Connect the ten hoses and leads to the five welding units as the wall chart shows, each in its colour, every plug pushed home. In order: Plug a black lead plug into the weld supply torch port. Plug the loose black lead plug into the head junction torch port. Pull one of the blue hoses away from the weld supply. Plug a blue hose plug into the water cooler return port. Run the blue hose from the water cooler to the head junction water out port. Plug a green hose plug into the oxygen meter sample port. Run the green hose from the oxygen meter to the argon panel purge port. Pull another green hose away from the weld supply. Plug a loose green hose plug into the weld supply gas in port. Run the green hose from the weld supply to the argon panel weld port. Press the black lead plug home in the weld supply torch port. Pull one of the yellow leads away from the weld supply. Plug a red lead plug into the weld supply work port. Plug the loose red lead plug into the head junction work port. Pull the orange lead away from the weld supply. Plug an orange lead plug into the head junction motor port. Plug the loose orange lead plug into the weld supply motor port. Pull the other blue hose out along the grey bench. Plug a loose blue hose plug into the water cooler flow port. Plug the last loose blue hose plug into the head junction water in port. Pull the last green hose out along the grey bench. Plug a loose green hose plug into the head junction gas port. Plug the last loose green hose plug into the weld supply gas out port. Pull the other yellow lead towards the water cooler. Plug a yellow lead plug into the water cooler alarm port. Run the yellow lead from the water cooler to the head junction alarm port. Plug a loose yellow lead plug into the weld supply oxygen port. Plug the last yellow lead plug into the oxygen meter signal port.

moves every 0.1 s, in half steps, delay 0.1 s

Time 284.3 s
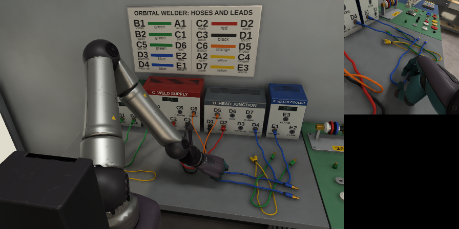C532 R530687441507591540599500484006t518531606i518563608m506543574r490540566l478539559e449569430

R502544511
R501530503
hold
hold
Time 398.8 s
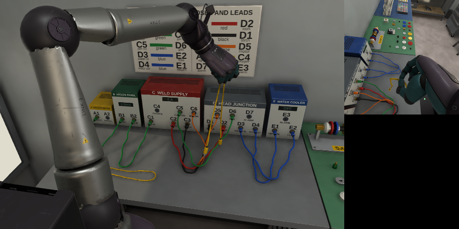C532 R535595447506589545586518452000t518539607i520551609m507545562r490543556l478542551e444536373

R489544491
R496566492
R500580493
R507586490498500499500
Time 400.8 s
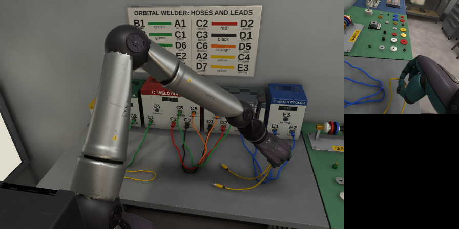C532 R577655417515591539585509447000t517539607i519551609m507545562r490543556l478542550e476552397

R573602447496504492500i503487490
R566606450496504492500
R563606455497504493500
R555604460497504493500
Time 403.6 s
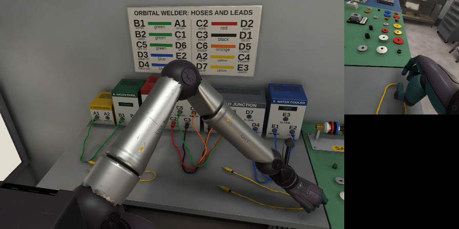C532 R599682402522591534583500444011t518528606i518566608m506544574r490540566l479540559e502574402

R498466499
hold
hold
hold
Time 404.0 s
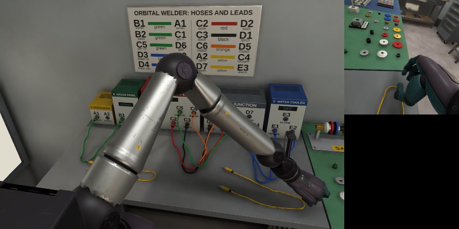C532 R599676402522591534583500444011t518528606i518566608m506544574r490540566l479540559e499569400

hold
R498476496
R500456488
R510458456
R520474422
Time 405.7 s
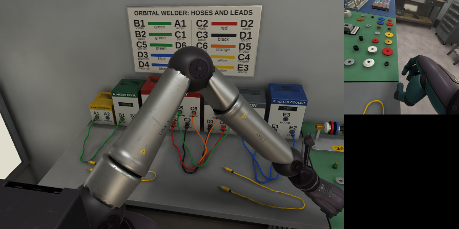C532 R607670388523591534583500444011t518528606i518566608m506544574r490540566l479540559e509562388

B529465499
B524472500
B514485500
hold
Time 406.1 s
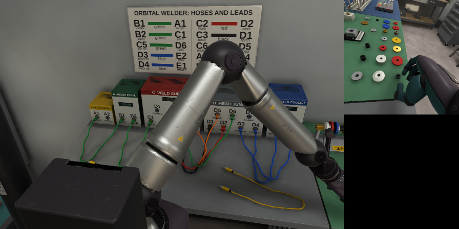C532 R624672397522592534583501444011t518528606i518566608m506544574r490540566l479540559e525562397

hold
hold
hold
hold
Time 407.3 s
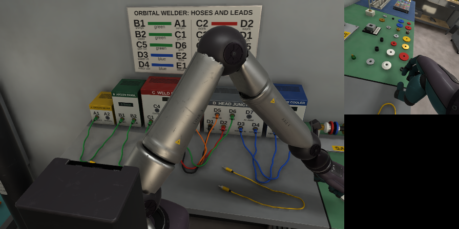C532 R610665402506593535594506468008t518531606i518564607m506543573r490540566l479540559e523551384

R354484584491390511500t500498501m500500502r500500501
R353488585493384507500e527500338
R349490588499380502500e542526341
R346492588506378499500
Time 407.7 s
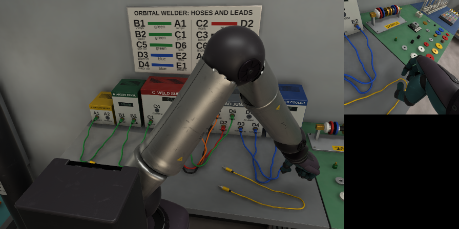C532 R585663414481595525596512525009t518530606i518564608m506543574r490540566l478539559e524544358

R346500588516380498500
R350512586522384500500
R372546571525394502500
R397584555526406505500
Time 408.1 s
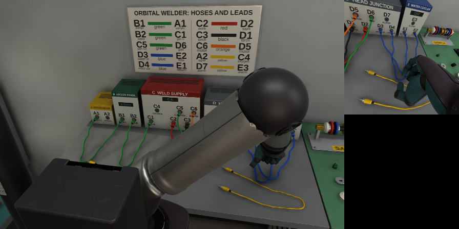C532 R561665428469594514561509579009t518530606i518564608m506543574r490540566l478539559e535555337

R429602535522428507500
R454598520514450507500
R473570509509472504500
hold
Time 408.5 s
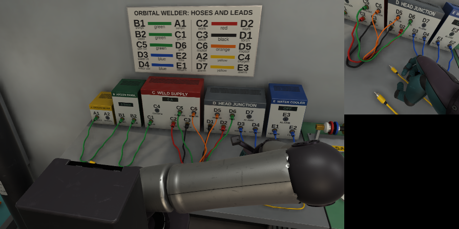C532 R549680433461592509526501597009t518530606i518564608m506543574r490540566l478539559e552582329

hold
R496504499
hold
hold
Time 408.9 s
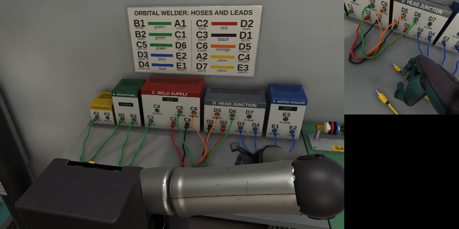C532 R548683433460591510522499598009t518530606i518564608m506543574r490540566l478539559e554589328

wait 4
R497500501
hold
hold
R499498504500508500500t500501500i500498499
R503498509500518500500t500504499i500495498m500500499r500501499l501501499
R507498519500534500500t500502499i500498499m500500499r500501500l501500500
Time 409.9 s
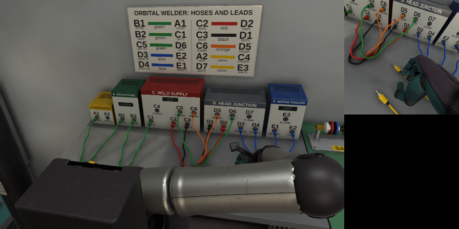C532 R548683434461591510524499597008t518531606i518563608m506543574r490540566l478539559e554589328

R511500527499548502500t501505498i501496498m500500498r500501498l500501499
R514500530500558500500t500499501i500501501m500500501r500500501l500500501
R515500532500558500500
R512498525499550497500
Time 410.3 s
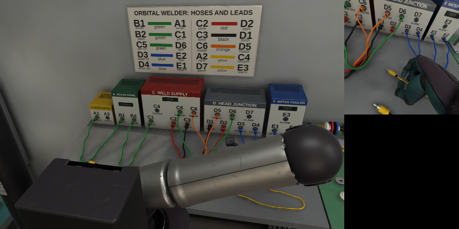C532 R550683438464591520548500588004t518533606i518561607m506543573r490540565l479539559e552579336

R511496519499538497500
hold
R502498504500512500500
R500498500
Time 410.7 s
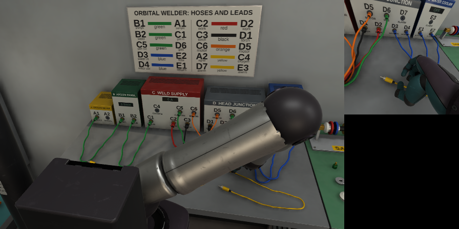C532 R552683442469591526564500576006t518532607i518562608m506543574r490540566l479539560e548569350

hold
hold
R491512506
R482526512
R477542516
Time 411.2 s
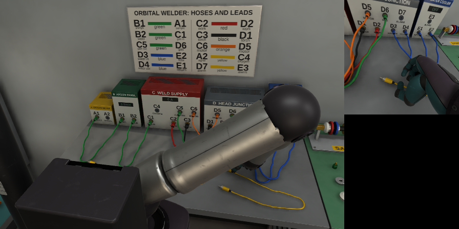C532 R552683442469591527566500575006t518532607i518562608m506543574r490540566l479539560e548569351

R479548517
R485550512
R490544508
R494530501501500498500
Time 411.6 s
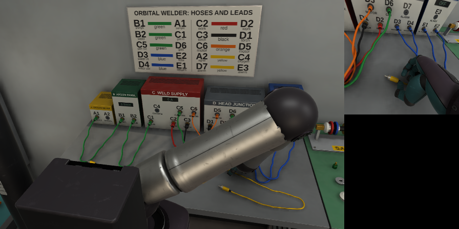C532 R549691445469591527565501576006t518532607i518562608m506543574r490540566l479539560e550573357

hold
hold
Rt499505500i500495500
R498502499
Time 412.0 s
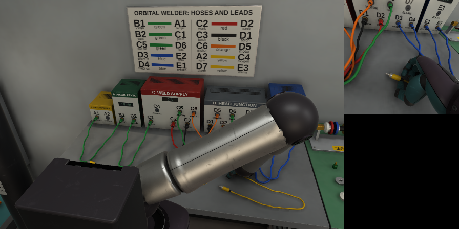C532 R549694445469591527565500576006t518532606i518562608m506543574r490540566l479539560e552576358

Ri500495500
Rt500502500i501495500
Ri501495500
Rt500498499i500499499
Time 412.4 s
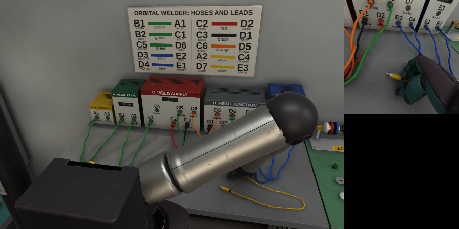C532 R549694445469591527565500576000t518536606i518557608m506543574r490540566l479539560e552576359

Rt500501498i500498498m500500498r500500498l500500498
Rt500502498i500498498m500500497r500500497l501500497
Rt500504499i500497499m500500497r500500497
R497494498m500500497r500500497l501501497
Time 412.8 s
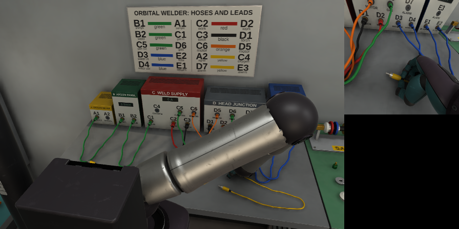C532 R549694446469591527565500576000t518535605i519556607m506543572r490540565l479539558e552576359

R497488498i500496499m500500497r500500497
R498472499m500500497r500500497l500500498
R498458499t500502499i500498499m500500497r500500497l500500498
R499464497r500501498l500501498
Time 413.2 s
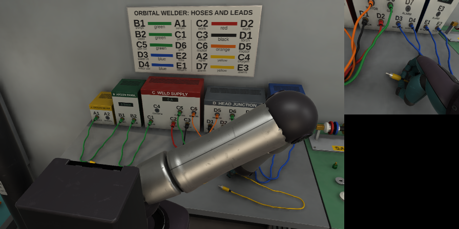C532 R548693445469591527565500576000t518536606i519555608m506543569r490540561l479540555e551575358

R498476499l500501500
R498490499r500501500l500500501
hold
hold
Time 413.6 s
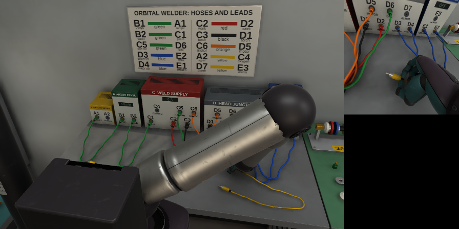C532 R549688445469591527566500576000t518536606i519556608m506543567r490541559l479541554e549571357

R504472498498506499500
R511442495498514499500i500497499m500501501
R520406494498526499500m500501500
R530386494498536499500t501503499l500500499
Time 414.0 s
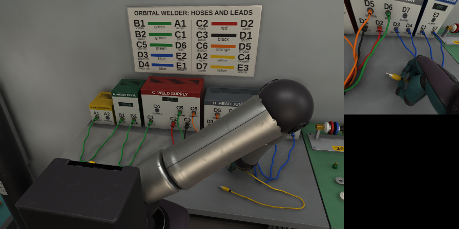C532 R549685445470591527568500574000t518536606i519556608m506544567r490541559l478540554e547567358

R552386505498546499500i501497498
R572402521497552498500i501496498m500500499
R596432539497556498500t500504498r499501499
R611460554498558496500t500504498i500497498m500500498r499501498l500501499
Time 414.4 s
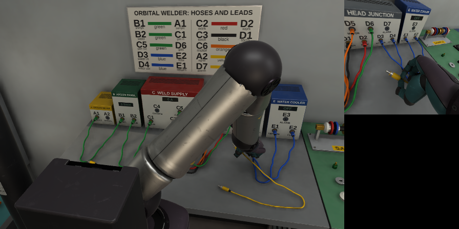C532 R557669446477592532583501557000t518537606i519554607m506544566r490541559l478540554e531550363

R618480561499560497500t500505498i501495498m500500498l500501498
R618490561498558496500t500506497m500501498r500501498
R620492562498558496500i501494497m500501498r500501498
R619492563498556496500t501507497i501494497
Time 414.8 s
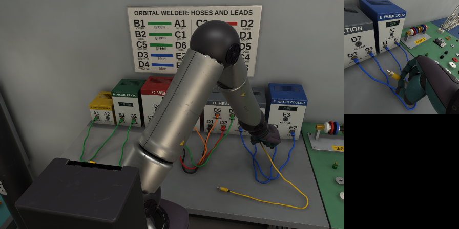C532 R576665454488593536596502527000t518537606i520553607m507545564r490542557l478541552e518548386

R620494569498554496500
R619496573496550495500
R607512585496544495500i500493496
R588532591496536495500
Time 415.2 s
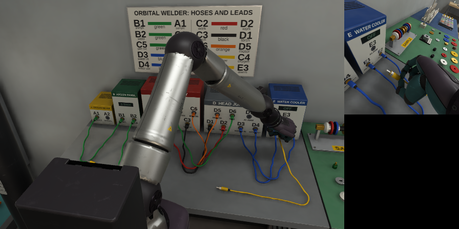C532 R596665464499593537600502497000t518538606i520553608m507545563r490543556l478541551e504563415

R562540588498526496500
R539536578
R519522555
R509512530498502499500l500501499
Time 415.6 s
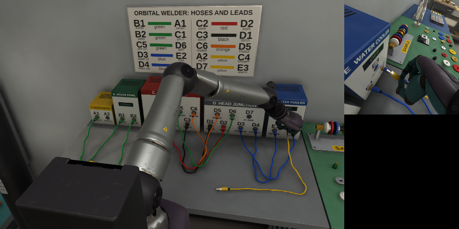C532 R608669478507593535598500480000t518538606i519553608m507545563r490543556l478541551e501589431

Rt500504498i501496498
Rt500503499i501497499m500499501l501500500
Rm500499502r500499501l501499502
Rr500499502
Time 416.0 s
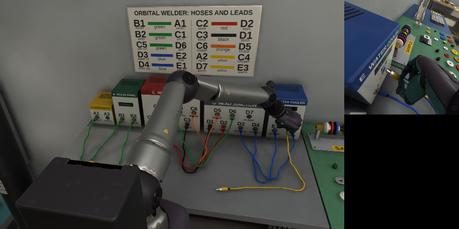C532 R609671482507594534598500479000t518538606i519553608m507545563r490543556l478542551e502594432

Ri500496498m500500502
hold
R498502499
R504512501
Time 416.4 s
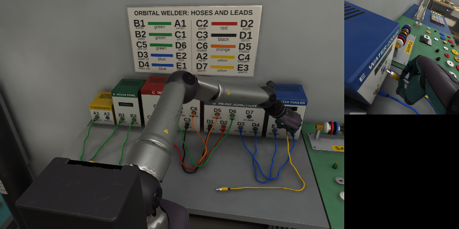C532 R609671482507594534598500479000t517538607i519553608m507544565r490542558l478541553e502594432

R508520503
hold
hold
hold
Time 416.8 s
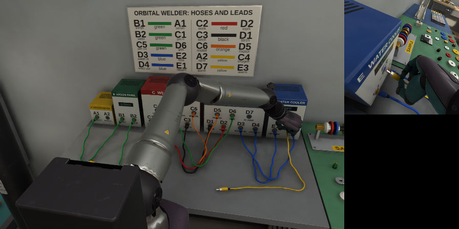C532 R610674483507594534598500479000t517538607i519553608m507544565r490542558l478541553e504596432

hold
R498498499
R497498501
R497498505
R499496509
R500486507
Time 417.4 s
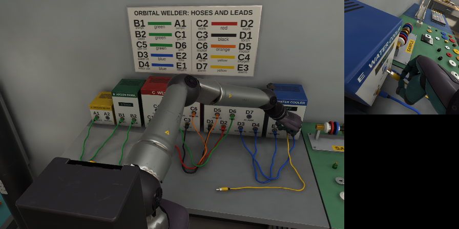C532 R610674483507594534598500479000t517538607i519553608m507544565r490542558l478541553e504596432

R499474504
R498470503
R497472508t501504498r500500501
Rt501505498i501495497r500501500
